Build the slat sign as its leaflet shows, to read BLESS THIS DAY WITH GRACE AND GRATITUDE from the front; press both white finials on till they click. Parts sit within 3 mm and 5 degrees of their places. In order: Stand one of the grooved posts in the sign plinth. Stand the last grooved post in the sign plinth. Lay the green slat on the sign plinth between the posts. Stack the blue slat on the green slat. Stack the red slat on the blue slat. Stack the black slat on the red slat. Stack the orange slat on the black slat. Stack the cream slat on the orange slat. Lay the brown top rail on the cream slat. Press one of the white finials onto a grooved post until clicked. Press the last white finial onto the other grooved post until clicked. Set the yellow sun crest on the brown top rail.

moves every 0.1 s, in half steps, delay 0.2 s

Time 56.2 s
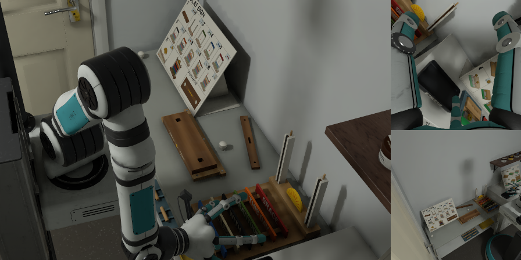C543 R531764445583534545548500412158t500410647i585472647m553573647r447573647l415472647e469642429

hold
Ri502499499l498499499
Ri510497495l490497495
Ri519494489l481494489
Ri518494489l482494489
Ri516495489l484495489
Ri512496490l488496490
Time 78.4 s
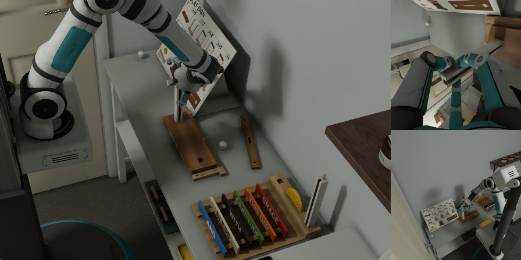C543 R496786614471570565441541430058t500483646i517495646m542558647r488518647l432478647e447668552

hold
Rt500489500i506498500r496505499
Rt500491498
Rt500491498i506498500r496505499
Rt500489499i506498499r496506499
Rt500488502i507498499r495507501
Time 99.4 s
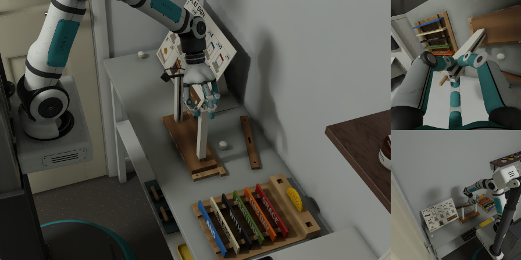C543 R513778569517587453577519561058t500482646i518495646m542558647r486517648l432478647e433662557

hold
R502502494502500501500
R506508489504498501500
R504512491
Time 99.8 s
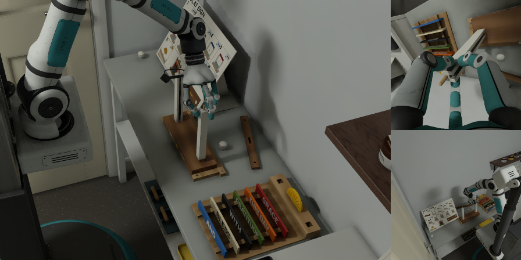C543 R513779569517587453577519561058t500482646i518495646m542558647r486517648l432478647e433662557

R500512496502500501500
R498510499
R498508499
R499504497
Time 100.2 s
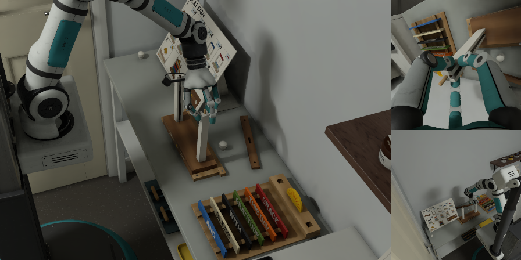C543 R514782568516588455576518562058t500482646i518495646m542558647r486517648l432478647e434663557

hold
hold
R497500497t500481500i577475496m479471500r492514499l460487486
R496502499t500472499i614462457m481473500r489519498l457486484
Rt500473499i593470471r488520498l466489486
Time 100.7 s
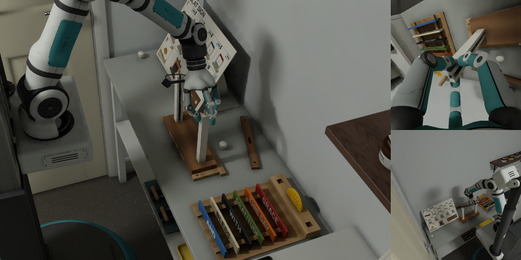C543 R514783568516588455576518562058t500482646i518495646m542558647r486517648l432478647e435663557

Rt500490500i537488479r494509500l485495490
Rt500502500i501500499r499501500l494498495
Rt500505501
Ri498500502
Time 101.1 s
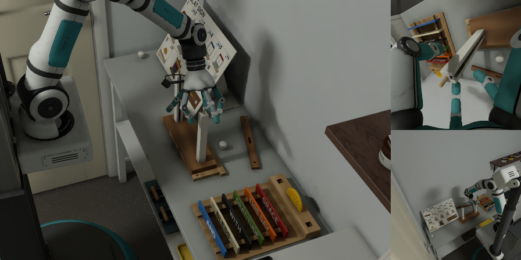C543 R513783568516588455576518562069t500455646i618462624m524532647r476534646l391465633e435663557

R499496497i499500501
R499490502
R498482506
R493468512
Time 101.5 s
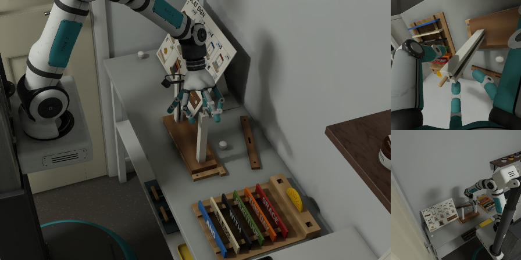C543 R513783568516588455576518562063t500460647i613463629m523532647r477533646l387463629e435663557

R491456518r500499501
R490450520
R490454520
R494464517
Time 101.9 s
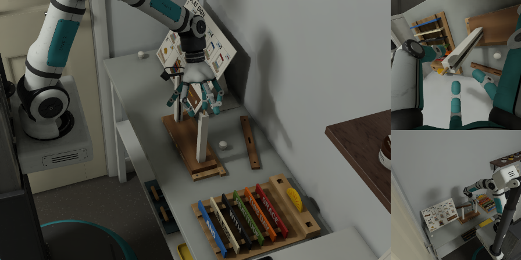C543 R512777571516588455576518562063t500460647i613463629m523532647r477532646l387463629e432662557

R495478509
R497490501
hold
R499498497
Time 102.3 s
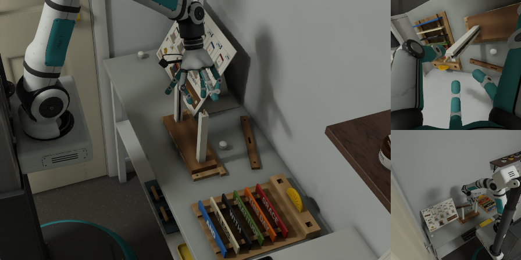C543 R511769575516588455576518562063t500460647i613463629m523532647r477532647l387463629e428660556

hold
R500498496t500502500m498498500r502498500
R505498487502502501500t500505500m496495500r504495500
R512496475504502500500t500508500m494493500r506493500
R526496454508504501500t500510500m493491500r507491500
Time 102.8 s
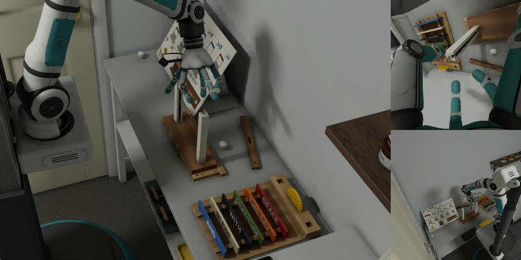C543 R511769575516588455576518562062t500461647i613463629m523531647r477531647l387463629e428660556

R536494434510508502500t500511500m493490499r507490499
R546496419512508502500t500512500m493490499r507490499
R551498412514508503500t500512500m493490500r507490500
R551508412515510501500t500503499m498497499r502497499
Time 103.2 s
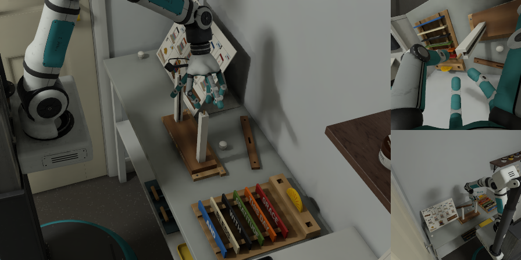C543 R516768566514590459578516560040t500471647i613463629m516523647r484523647l387463629e429660552

R550520414515512501500t500511494i497501503m494491495r506491495l502501502
R547534415516510502500t500502500i500501500m499498500r501498500l500500499
R545544421516510502500t500503499m498498499r502498499l500500499
R540556428515510501500t500508496i498501502m495493496r505493496l501500501
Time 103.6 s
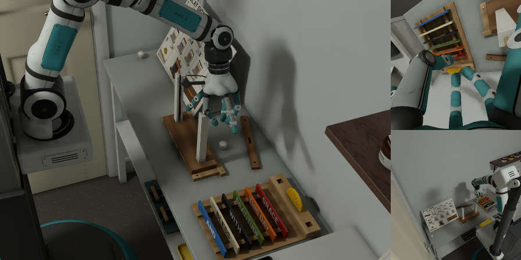C543 R528771547509594468583511555020t500481645i613463629m510514645r490514646l388464630e436662547

R536566434515510501500t500498501i502499498m501501501r500501501l497499497
R534574440515510501500t500499501m500501501r500500501l497499497
R532578444515510501500t500504498i501499499m497496498r503496498l499500499
R530578445513508501500t500497502i502499498m501502502r499502502l497499497
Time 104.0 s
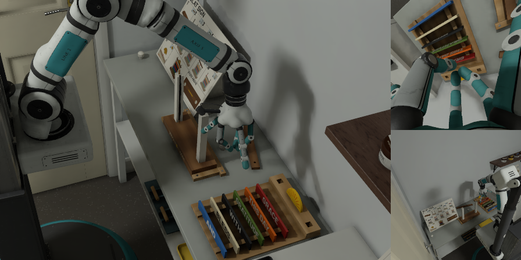C543 R537784531504598480587506550007t500489642i610465632m507509643r493509643l391464632e448668541

R530578445513508501500t500499501m500500501r500500501l497499497
R531578446515510501500t500503499i499500500m497497498r503497498l499499499
R531578447515510501500t500498501i501500499m500501500r499501500l497499497
R523574455511508500500t500498502i502499498m501502501r498503501l496499496
